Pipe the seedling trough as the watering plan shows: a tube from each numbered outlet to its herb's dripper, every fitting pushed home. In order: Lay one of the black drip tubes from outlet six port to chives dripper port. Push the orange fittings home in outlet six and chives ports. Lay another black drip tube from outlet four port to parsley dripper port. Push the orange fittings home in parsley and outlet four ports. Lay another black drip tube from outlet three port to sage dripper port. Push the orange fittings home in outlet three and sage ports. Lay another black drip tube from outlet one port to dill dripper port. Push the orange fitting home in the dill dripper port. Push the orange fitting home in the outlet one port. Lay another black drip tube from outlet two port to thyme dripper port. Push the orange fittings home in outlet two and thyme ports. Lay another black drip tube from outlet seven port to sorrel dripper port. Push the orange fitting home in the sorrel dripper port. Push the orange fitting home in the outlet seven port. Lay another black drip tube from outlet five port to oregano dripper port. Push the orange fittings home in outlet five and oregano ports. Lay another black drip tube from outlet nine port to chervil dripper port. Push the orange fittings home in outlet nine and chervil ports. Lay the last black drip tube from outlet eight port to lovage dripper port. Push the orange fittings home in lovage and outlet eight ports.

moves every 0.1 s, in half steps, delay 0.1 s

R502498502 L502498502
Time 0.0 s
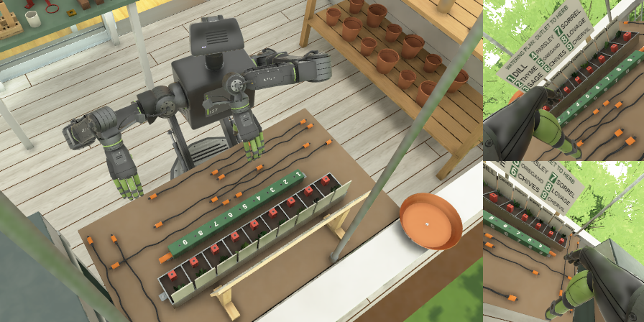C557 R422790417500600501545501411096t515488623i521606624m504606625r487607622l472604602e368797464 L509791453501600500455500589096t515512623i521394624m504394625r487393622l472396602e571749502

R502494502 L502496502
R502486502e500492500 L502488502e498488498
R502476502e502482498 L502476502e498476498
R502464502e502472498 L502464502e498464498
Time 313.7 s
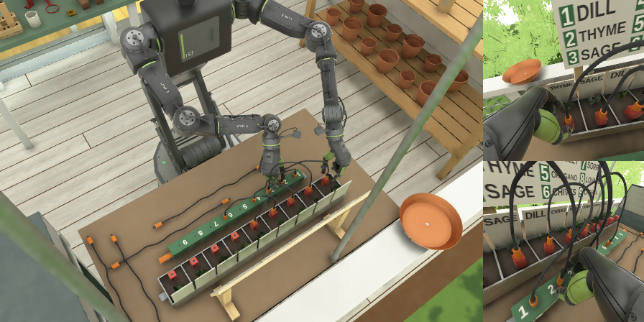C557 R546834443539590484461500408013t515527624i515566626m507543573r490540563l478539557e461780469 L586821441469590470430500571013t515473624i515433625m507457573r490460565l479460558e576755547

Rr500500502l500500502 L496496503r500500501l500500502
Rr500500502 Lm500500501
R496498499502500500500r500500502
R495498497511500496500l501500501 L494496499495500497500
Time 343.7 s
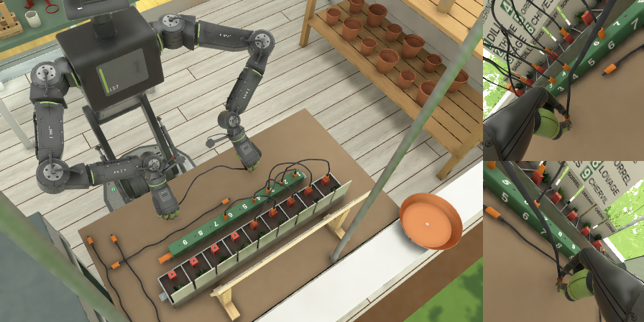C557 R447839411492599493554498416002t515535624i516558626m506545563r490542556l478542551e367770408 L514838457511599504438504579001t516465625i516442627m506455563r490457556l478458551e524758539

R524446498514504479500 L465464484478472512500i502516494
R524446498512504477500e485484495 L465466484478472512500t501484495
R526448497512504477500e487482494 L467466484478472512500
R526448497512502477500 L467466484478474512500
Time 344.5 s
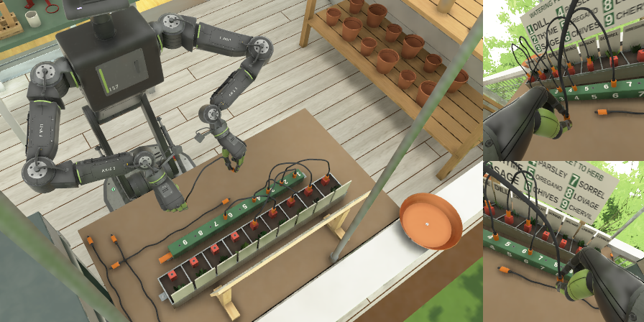C557 R462815409526596513549498413002t515535624i516559626m506545563r490542556l478542551e361765406 L499823448497595469409511541001t516464625i516441626m506455563r490457556l478458551e523764534

R543468478512504477500 L469482475477472510500e490514459
R558482463513504479500 L473488472477472510500t500484494
R572492448512504477500t502516495i502483494 L474494470478472512500
R579498443512504477500e551514511 L478498467478474512500
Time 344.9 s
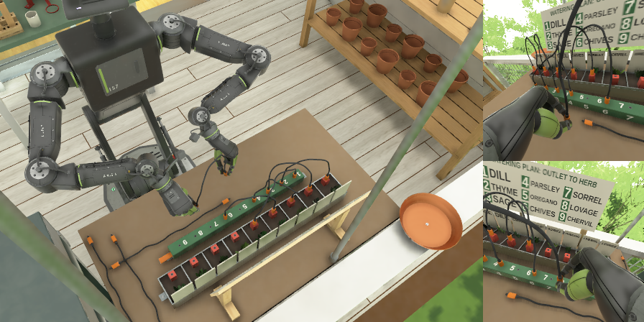C557 R475811401542588521546499411002t515535624i516559626m506545563r490542556l478542551e366767407 L493821441497588453402507519001t516464625i516441626m506455563r490457556l478458551e520768525

R579502443513504479500t502519493i503480492r500501500e557510514 L477502465477474510500
R576506448511504480500t502522492i504478491e562514519 L477504465479476510500
R569514455507502482500t503524490i505475489 L478500467483480507500
R555520470504502489500t503527488i505473487 L480500471491488504500
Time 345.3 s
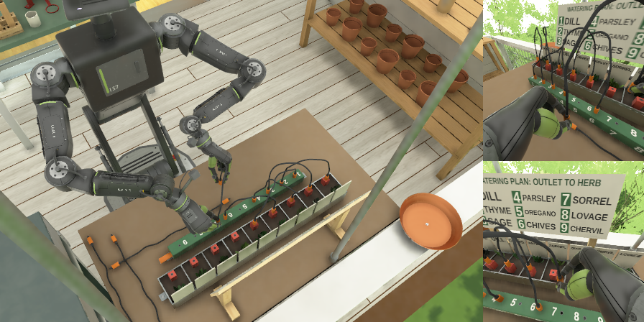C557 R493813390554580527544501410001t515536624i516558626m506545563r490543556l478542551e379770411 L488821433501580440400501500001t516464624i516441626m506455563r490457556l478458551e515775516

R542524484t504529487i506470485 L483500475
R535528492 L486500478
R531528494 L487500482
R518516499 L492498489t499484494
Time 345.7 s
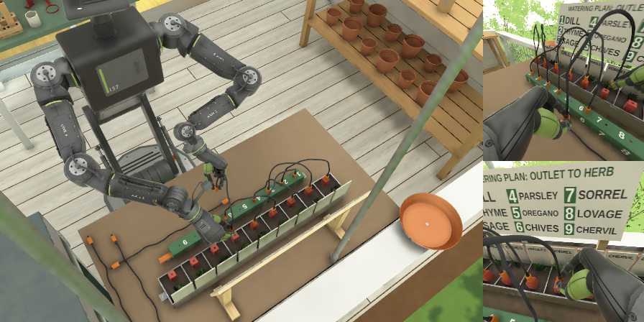C557 R501818387555578528544501410000t515536624i516558626m506545563r490543556l478542551e387772415 L486821428501579439400501499001t516464624i516441626m506455563r490457556l478458551e513777512

R504502501 Le499494494
Rt503526489i505473488l500500499
Rt502518493i503481492m500500499r500500499 L496498501
Rt502513495i503485494
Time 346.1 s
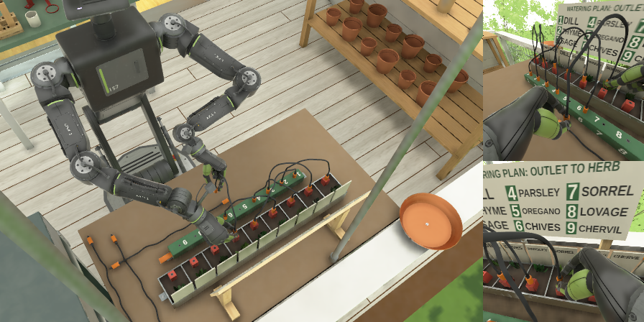C557 R502820387556578527543500410001t515536624i516558626m506545563r490543556l478542551e391773417 L485821427501579439400501499001t515464624i516441626m506455563r490457556l478458551e512776510

hold
Rt502514495i503485495
Ri502486495
hold
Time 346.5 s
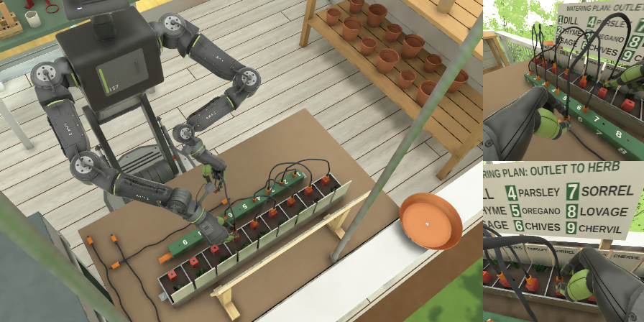C557 R502820387556579527543500410002t515535624i517558626m506545562r490543555l478542550e391773417 L485821427501579439400501499001t514464624i516441626m506455563r490457556l478458551e512776510

hold
R496502503495500497500
R496508503493500495500
R496510503
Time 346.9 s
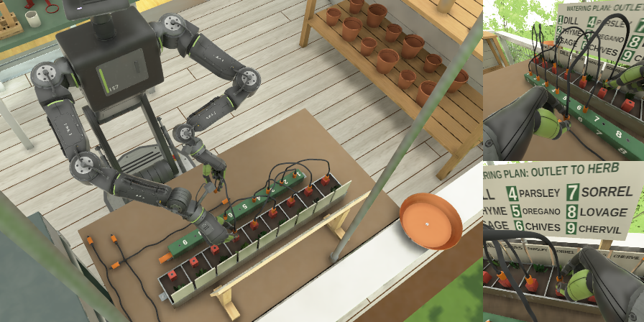C557 R502821387557578525543497410002t515535624i516558626m506545562r490543555l478542550e390774417 L485821427501579439400501499001t514464624i516441626m506455563r490457556l478458551e512776510

R499506504500500498500
R499504504
R498504502
hold
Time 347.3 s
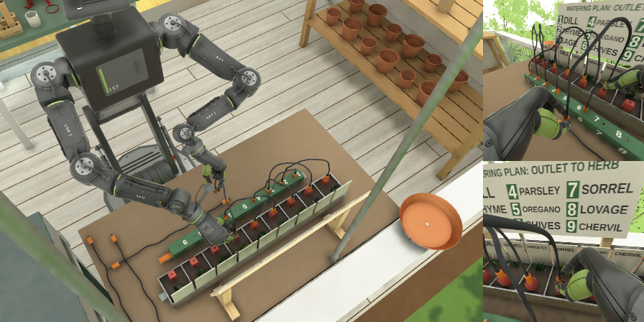C557 R502823387558578525543497410001t515535624i516558626m506545562r490543555l478542550e390775418 L485821427501579439400501499001t514464624i516441626m506455563r490457556l478458551e512776510

hold
hold
hold
hold
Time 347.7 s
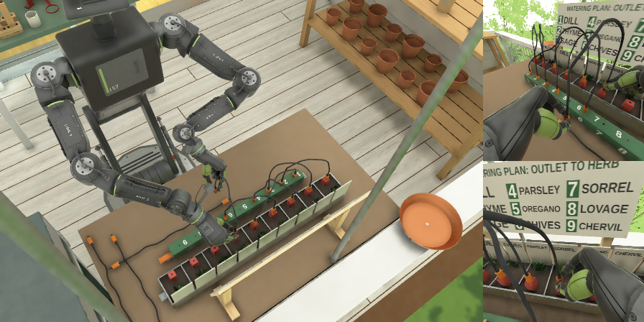C557 R502823387558578525543497410001t515535624i516558626m506545562r490543555l478542550e390775418 L485821427501579439400501499001t514464624i516441626m506455563r490457556l478458551e512776510

hold
hold
R498500502
R498502502
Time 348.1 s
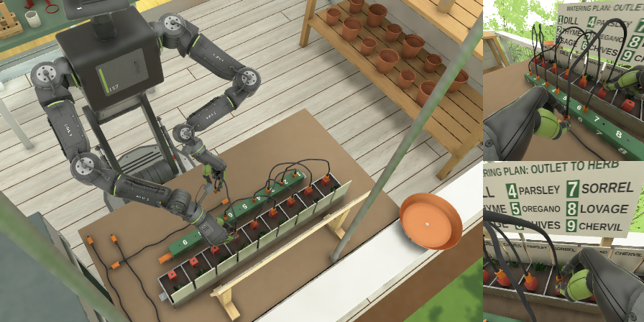C557 R502823387558578525543497410001t515535624i516558626m506545562r490543555l478542550e390775418 L485821427501579439400501499001t514464624i516441626m506455563r490457556l478458551e512776510

R496502503
Rt501516495i502484494m500500501
Rt501519494i503481493
Rt502522492i504478491
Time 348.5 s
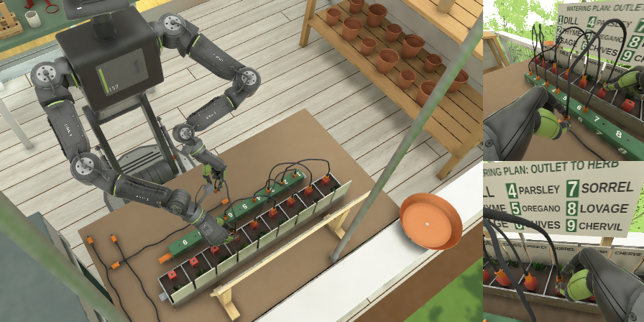C557 R502823387558578525543497410001t515536624i516558626m506545562r490543555l478542550e390775418 L485821427501579439400501499001t514464624i516441626m506455563r490457556l478458551e512776510

Rt503524490i505476489
Rt503526488i505473487 Lt502484495
Rt503529487i505470485
hold
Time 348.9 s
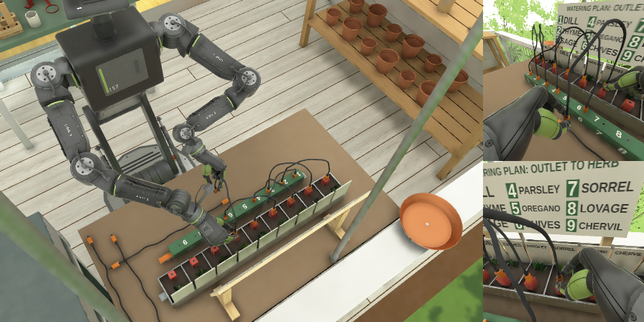C557 R502823387558578525543497410000t515536624i516558626m506545563r490543555l478542550e390775418 L485821427501579439400501499001t515464624i516441626m506455563r490457556l478458551e512776510

R498500502
R498502502
R498506502
R498508502
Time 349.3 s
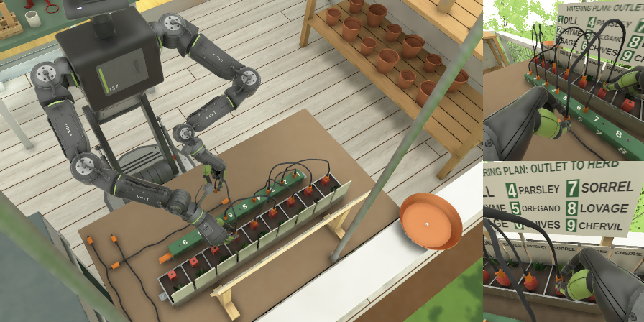C557 R502823387558578525543497410000t515536624i516558626m506545563r490543555l478542550e390775418 L485821427501579439400501499001t515464625i516441626m506455563r490457556l478458551e512776510

hold
hold
R496508503
R496512503
hold
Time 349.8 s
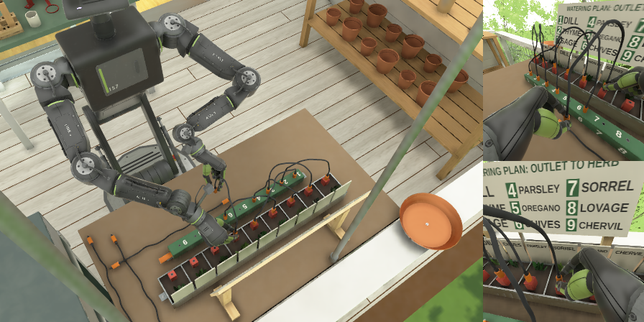C557 R502824387558577525543497410000t515536624i516558626m506545563r490543555l478542550e391776418 L485821427501579439400501499001t515464625i516441626m506455563r490457556l478458551e512776510

hold
hold
R496504501t501515495i502484494
R494498501500500500500t499500500i500499500
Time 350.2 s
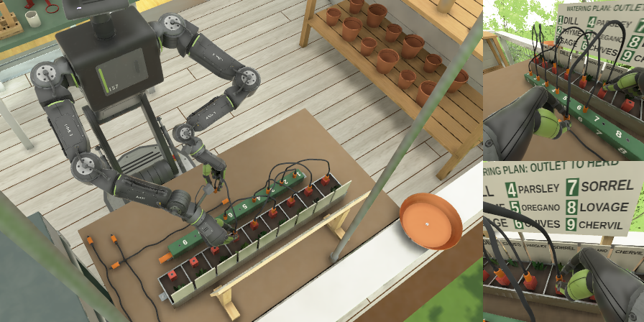C557 R502824387558577525543497410000t515536624i516558626m506545563r490543555l478542550e390776418 L485821427501579439400501499001t515464625i516441626m506455563r490457556l478458551e512776510

Rt500498500i500502500
R496498501498500502500t500496500i500504500
R500496502495500515500t500492500i499509499m500500502r500499502l500499501
R505490505491500528500t500492500m500500504r500498506l501498505
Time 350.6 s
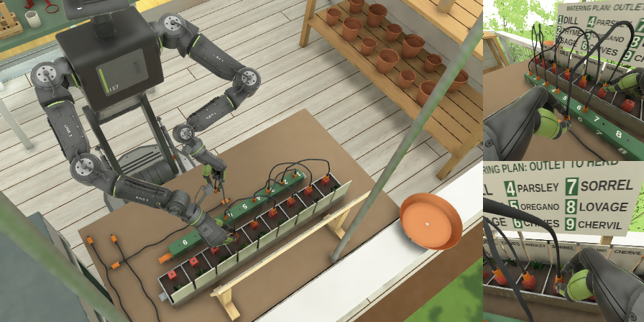C557 R502824386556579524543497410005t515533624i516561626m506545563r490543555l478542550e390776418 L485821427501579439400501499001t515464625i516441626m506455563r490457556l478458551e512776510

R507486507490500532500t500495500i499505500m500499504r500499504l501498504
R505488505490500532500t500499500i500501500m500499507r500498504l501498506
R501492504492500522500i500499500m500500505r500499505
Rm500501504l501500504
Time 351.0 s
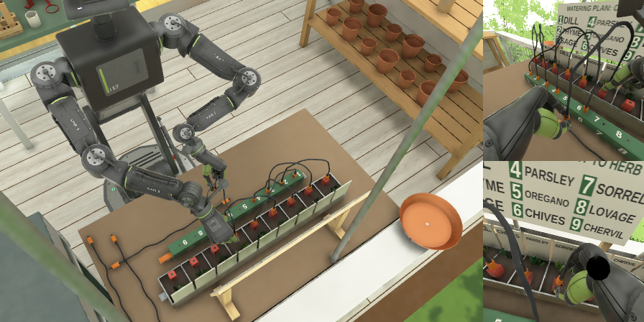C557 R503823387537591518544500410014t515527624i515568626m507543569r490541561l478539556e399769421 L485821427501579439400501499001t515464625i516441626m506455563r490457556l478458551e512776510

Rm500500502r500501503l501500502
Rm500500502r500500502
Rl500500501
Rm500500502
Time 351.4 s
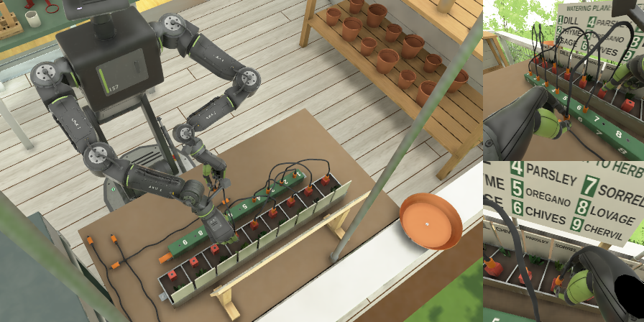C557 R503823387535592517544500410014t515527624i515567626m507544573r490540566l479539560e401768422 L485821427501579439400501499001t515464625i516441626m506455563r490457556l478458551e512776510

hold
R498496502
hold
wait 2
R498498500504500501500
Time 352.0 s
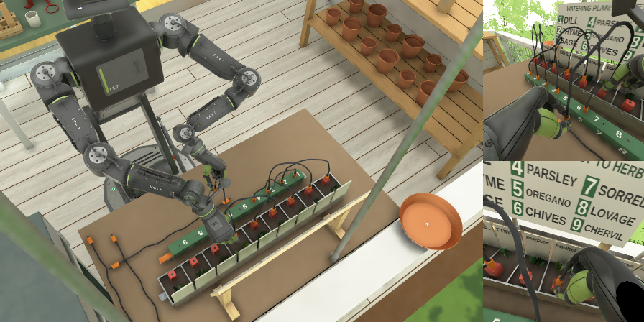C557 R503823387535592517544500410014t515527624i515567626m507544574r490540566l479539560e401768422 L485821427501579439400501499001t515464625i516441626m506455563r490457556l478458551e512776510

R498498500509500504500
R498496502507500503500
hold
hold
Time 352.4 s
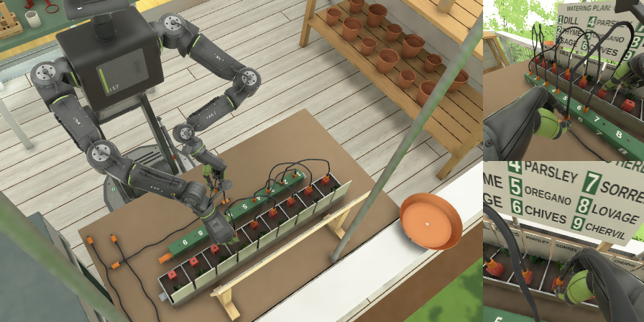C557 R503823387533592521544505410014t515527624i515567626m507544574r490540566l479539560e403768424 L485821427501579439400501499001t515464625i516441626m506455563r490457556l478458551e512776510

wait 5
R494498501t500505500i500495500 Lt500484494i503516495
R494498501502500500500
Rt500505500i500494500
Rt500504500i501494500
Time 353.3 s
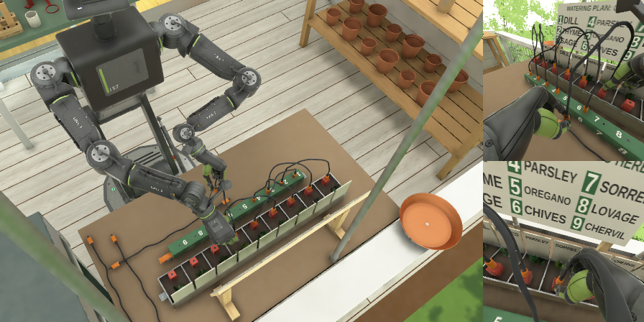C557 R503823387533592522544505410009t515530624i515564626m507544574r490540566l479539560e403768424 L485821427501579439400501499001t515464624i516441627m506455563r490457556l478458551e512776510

Rt500504500i501494500
R496498501t500504500i501494500
Rt500507498i501491497
Rt502523490i504477489m500500497r500500498l500500498
